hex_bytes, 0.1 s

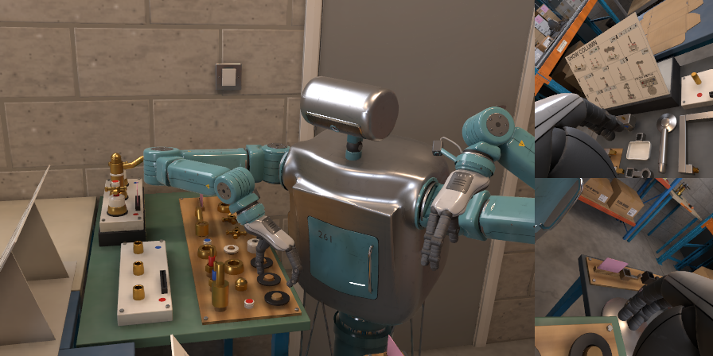R 39 626 1110, 0 100 0, 86 0 -51, 65, tips 15 7 124, 21 87 125, 4 87 125. L 316 433 875, 0 100 0, 61 0 80, 96, tips 15 12 123, 21 -106 124, 4 -106 125. Base. Camera 696, 1 34 94, 100 -3 0

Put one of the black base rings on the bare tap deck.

80281181580C7EA7F44FA800800800800800800800800800800800800800800800000800800800800800800800800800800800800
